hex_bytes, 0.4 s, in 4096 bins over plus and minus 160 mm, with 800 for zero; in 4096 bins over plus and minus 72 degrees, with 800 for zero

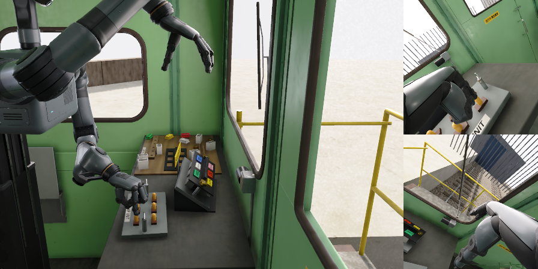R -40 119 949, 0 100 0, 100 0 -6, 96, tips 17 -13 122, 29 106 123, 6 107 125, -18 107 121. L -203 582 978, 31 93 -19, -88 35 31, 0, tips 24 -43 81, 23 -47 124, 6 -44 75, -13 -40 67. Base. Camera 639, 0 31 95, 100 -1 0

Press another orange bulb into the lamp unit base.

8008008008008008000008008008008008008008008008008008008008007EF7D2800800800FFF800800800800800800800800800800800800800800800
